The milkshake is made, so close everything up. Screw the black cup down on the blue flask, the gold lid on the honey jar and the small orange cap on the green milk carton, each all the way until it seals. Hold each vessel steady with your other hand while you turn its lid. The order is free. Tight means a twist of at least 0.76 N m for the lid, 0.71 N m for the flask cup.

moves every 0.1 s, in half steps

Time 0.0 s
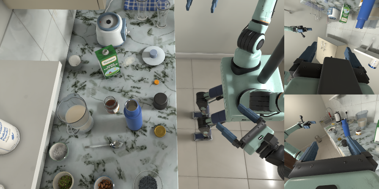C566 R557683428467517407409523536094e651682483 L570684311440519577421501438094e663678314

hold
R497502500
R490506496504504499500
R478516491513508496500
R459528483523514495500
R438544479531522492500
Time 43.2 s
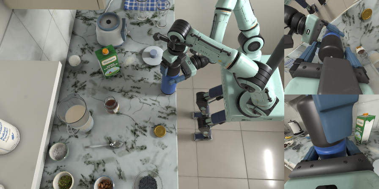C566 R522729375408509462461500592076e597678454 L529714378499600502431501428094e594675344

L501500499497468497460
L501500501499488499460
L500500500500496500460
L500500500500498500490
L500500500500498500490
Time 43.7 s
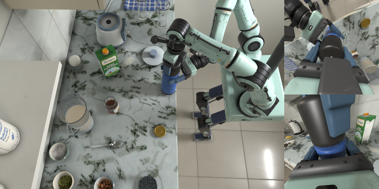C566 R522729375408509461461500592076e597678454 L529714377500600500441500419074e594675345

L500500500500498500490
hold
hold
hold
R500496500500504503500
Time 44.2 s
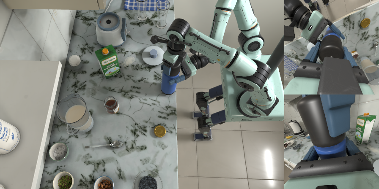C566 R522729375408509461461500592076e597678454 L529714377500600500441500419074e593675345

hold
hold
hold
R501498501
R501498501500502500500
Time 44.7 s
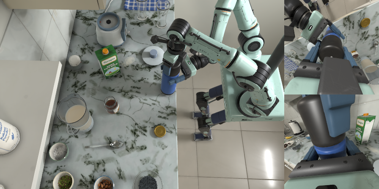C566 R522729375408509461461500592076e596678454 L529714377500600500441500419074e594675345

hold
hold
hold
hold
L500500500500512500500
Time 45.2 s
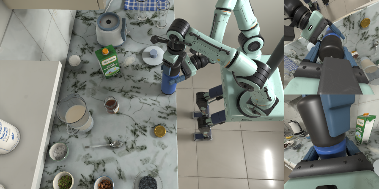C566 R522729375408509461461500592076e597678454 L529714377500600500441500419074e593675345

L500502500500538500500
L501504499500572500500
L501506499500604500500
L501508499500624500500
L500510500500634500500
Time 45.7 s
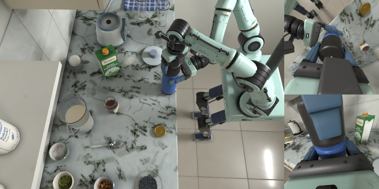C566 R522729375408509462462500593076e596678453 L529714377500600500413500451074e593675344

L500508500500638500500
L500506500500640500500
L500504500500640500500
L501504499500640500500
L500504500500640500500
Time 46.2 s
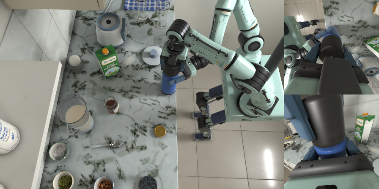C566 R522729375408509462462500593076e596678453 L529715378500600500404500528074e592676343

L500506500500640500500
L500504500500640500500
L500504500501642501500
L500504500501642501500
L500504500501642501500
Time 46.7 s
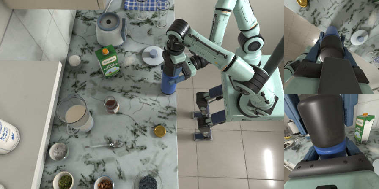C566 R522729375408509462462500593076e596678453 L529715377500600501471500596074e591677341

L500502500500640500500
L500502500500640500500
L500502500500640500500
L500504500501640501500
L500502500501642501500
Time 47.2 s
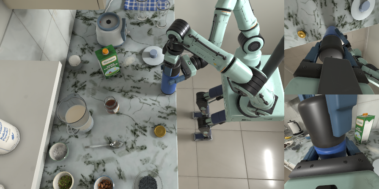C566 R522729375408509462462500593076e596678453 L529715377501600500556500583074e590678340

L500502500501642501500
L500502500500642500500
L501502501500640500500
L501502501500640500500
L501502501501640501500
